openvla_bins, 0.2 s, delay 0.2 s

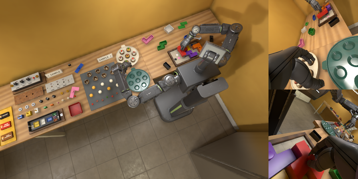R 477 -394 1411, 0 32 95, -71 67 -23, 7, tips 11 30 104, 18 51 106, 3 49 105, -7 27 56, -16 28 53. L -56 -183 1311, 5 28 96, -63 75 -19, 53, tips 13 -7 105, 18 -73 106, 3 -73 105, -7 -28 56, -16 -28 52. Base. Camera 2175, -5 -28 -96

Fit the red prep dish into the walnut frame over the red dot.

128 129 130 128 127 128 0 128 128 128 128 128 128 128 128 128 128 128 128 128 128 128 128 128 128 128 128 128 169 128 128 128 128 128 128 128 128 128 128 128 128 128 128 128 128 128 128
